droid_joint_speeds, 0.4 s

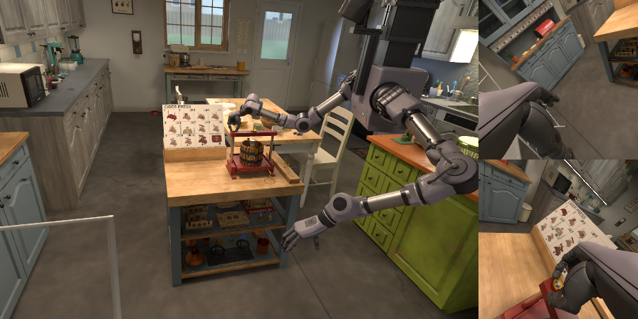R joints 37 7 68 -13 -72 31, 667 -384 1050, 2 0 -100, 83 -55 2, 14, tips 15 24 124, 22 61 124, 5 44 74, -11 40 66, -27 38 60. L joints -48 67 111 12 -24 56, 331 487 952, 0 0 -100, -100 0 0, 96, tips 15 12 123, 26 -105 124, 5 -106 125, -16 -106 122, -40 -102 103. Torso joints 604. Base. Camera 538 1291 1653, 4 -90 -43, -99 -8 7

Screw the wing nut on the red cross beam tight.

[0.00, 0.00, 0.00, 0.00, 0.00, 0.00, 0.71, 0.000, 0.000, 0.000, 0.003, 0.018, -0.001, 0.000, 0.000, 0.000, 0.000, 0.000, 0.000, 0.000, 0.000, 0.000, 0.00, 0.00, 0.00, 0.00, 0.00, 0.00, 0.00, 0.000, 0.000, 0.000, 0.000, 0.000, 0.000, 0.000, 0.000, 0.000, 0.000, 0.000, 0.000, 0.000, 0.000, 0.000, 0.000, 0.000, 0.000, 0.000]
